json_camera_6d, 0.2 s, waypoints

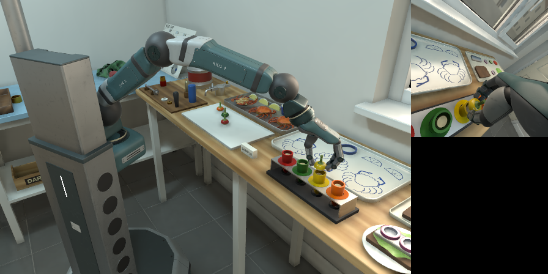R 315 70 891, 4 89 46, 91 16 -39, 28, tips 15 24 124, 24 67 125, 6 67 125. Base. Camera 605, -4 -88 -46
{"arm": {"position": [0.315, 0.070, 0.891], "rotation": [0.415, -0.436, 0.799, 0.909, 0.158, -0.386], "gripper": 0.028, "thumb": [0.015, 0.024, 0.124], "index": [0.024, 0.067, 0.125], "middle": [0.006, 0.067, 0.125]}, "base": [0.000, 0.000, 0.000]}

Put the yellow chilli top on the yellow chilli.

{"arm": {"position": [0.317, 0.075, 0.893], "rotation": [0.415, -0.435, 0.799, 0.909, 0.158, -0.386], "gripper": 0.013, "thumb": [0.015, 0.028, 0.123], "index": [0.023, 0.065, 0.125], "middle": [0.006, 0.065, 0.125]}, "base": [0.000, 0.000, 0.000]}
